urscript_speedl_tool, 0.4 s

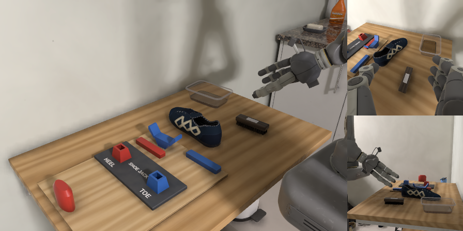R 296 416 934, -77 57 29, 41 10 91, 133, tips 0 -80 176, 30 77 178, 0 77 178, -30 77 178. Base. Camera 588, 0 49 87, 100 1 0

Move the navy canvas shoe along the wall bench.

speedl(in_tool([0.103, -0.050, 0.091, -0.32, -0.49, 0.29]), a=5)
rq_move(79)
set_thumb([0.000, 0.021, 0.001])
set_index([0.000, -0.039, 0.000])
set_middle([0.000, -0.039, 0.000])
set_ring([0.000, -0.039, 0.000])
set_base([0.000, 0.000, 0.000])
